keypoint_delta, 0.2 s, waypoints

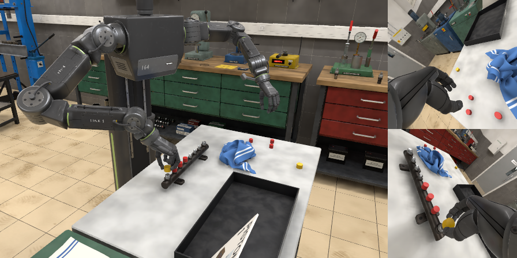R -86 515 876, -1 100 0, 100 1 6, 17, tips 12 23 104, 20 52 105, 6 53 105, -9 35 47, -18 35 43. L 316 429 1223, 0 100 0, -48 0 88, 30, tips 13 -18 104, 18 -61 105, 4 -61 105, -10 -61 102, -23 -62 92. Base. Camera 603, 0 40 92, 100 -1 0

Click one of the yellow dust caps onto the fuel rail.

R500508500515501500485501498t501508498i499497499m500496499r500500500l500500500 L500500500t500500500i500499500r500500500 B500500500
